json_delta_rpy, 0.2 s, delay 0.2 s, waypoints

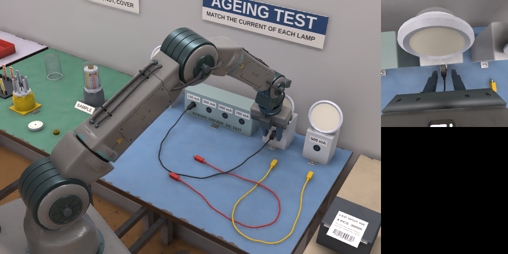R 758 62 63, 33 11 -94, 34 -94 1, 34. Base. Camera -138 -690 843, 51 66 -55, 80 -60 2

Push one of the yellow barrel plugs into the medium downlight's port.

{"arm": {"position": {"x": -19.8, "y": -113.9, "z": 15.6}, "rotation": {"roll": 0.1, "pitch": -0.1, "yaw": -0.1}}}
